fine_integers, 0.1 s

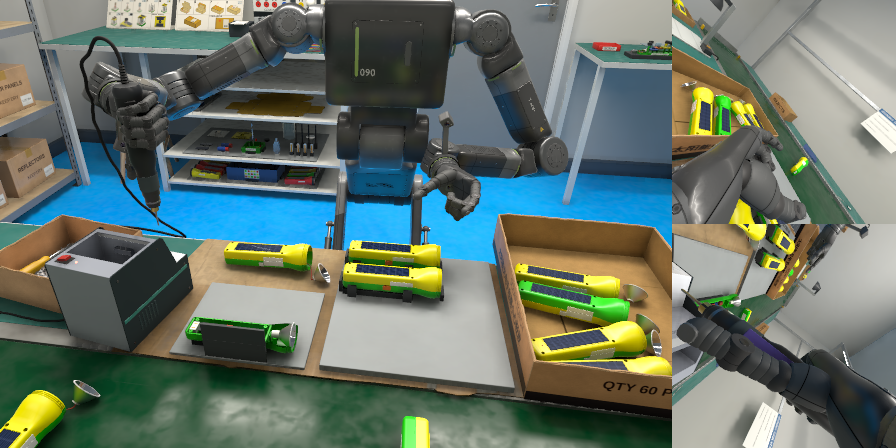R 578 -385 1052, 99 9 -7, -9 99 -8, 13, tips 122 5 24, 20 34 84, 5 31 82, -13 28 80, -23 30 83. L 443 115 915, 85 -52 -5, -52 -85 0, 55, tips 14 1 125, 15 -94 125, 6 -44 74, -10 -40 66, -21 -39 60. Camera 1252 2 1322, -86 -9 -50, -10 99 1
57841,-38479,105191,-1373,16366,55,1254,12231,469,2446,1953,3385,8354,548,3061,8219,-1329,2824,8016,-2318,2999,8276,44272,11545,91495,19699,-5484,18646,5462,1446,51,12470,1469,-9444,12494,642,-4379,7401,-992,-4014,6626,-2110,-3904,5953

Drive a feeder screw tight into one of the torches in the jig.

57813,-38485,105286,-1401,16462,33,1145,12230,461,2452,1939,3189,7712,533,2982,7699,-1410,2845,7515,-2375,2791,7810,44265,11556,91495,19683,-5482,18665,5475,1452,120,12418,1465,-9443,12492,643,-4347,7371,-1004,-4032,6541,-2081,-3896,5959
